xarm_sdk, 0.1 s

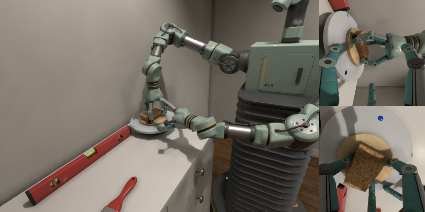R 328 -510 77, 1 -2 -100, 25 97 -2, 80, tips 0 -58 147, 34 20 147, -41 24 147. L 349 -423 120, -34 -94 -8, 31 -20 93, 142, tips 0 82 147, 70 -40 147, -71 -41 147. Camera 941 -25 471, -74 -54 -40, -56 82 -8
right.set_servo_cartesian([328.1, -509.8, 76.8, -179.1, 0.6, 165.6])
right.set_gripper_position(480)
right.move_thumb(0.0, -57.6, 146.6)
right.move_index(34.0, 20.1, 147.1)
right.move_middle(-40.7, 24.0, 147.0)
left.set_servo_cartesian([348.7, -423.0, 119.7, 95.1, 20.8, -18.4])
left.set_gripper_position(850)
left.move_thumb(0.0, 81.9, 146.6)
left.move_index(70.5, -40.1, 146.8)
left.move_middle(-71.1, -41.0, 146.5)

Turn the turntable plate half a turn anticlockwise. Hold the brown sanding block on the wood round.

right.set_servo_cartesian([328.3, -509.9, 75.1, -179.1, 0.6, 165.7])
right.set_gripper_position(357)
right.move_thumb(0.0, -41.7, 145.1)
right.move_index(27.0, 15.9, 144.0)
right.move_middle(-26.9, 15.8, 144.0)
left.set_servo_cartesian([348.8, -423.2, 119.2, 95.2, 20.9, -18.4])
left.move_thumb(0.0, 82.0, 146.6)
left.move_index(71.5, -43.1, 145.8)
